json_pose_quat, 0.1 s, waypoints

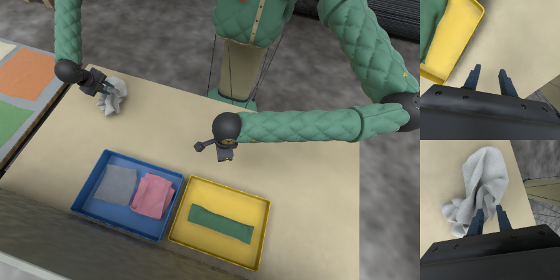R 571 -539 76, -39 13 -91, -86 31 41, 28. L 740 71 169, 0 0 -100, -91 -42 0, 41. Base. Camera 988 84 847, -39 -9 -92, -31 95 4
{"right": {"position": [0.571, -0.539, 0.076], "rotation": [0.127, 0.563, -0.799, -0.170], "gripper": 0.028}, "left": {"position": [0.740, 0.071, 0.169], "rotation": [0.002, 0.841, -0.540, 0.000], "gripper": 0.041}, "base": [0.000, 0.000, 0.000]}

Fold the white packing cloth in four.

{"right": {"position": [0.570, -0.538, 0.072], "rotation": [0.137, 0.566, -0.791, -0.189]}, "left": {"rotation": [0.002, 0.841, -0.540, 0.001]}, "base": [0.000, 0.000, 0.001]}
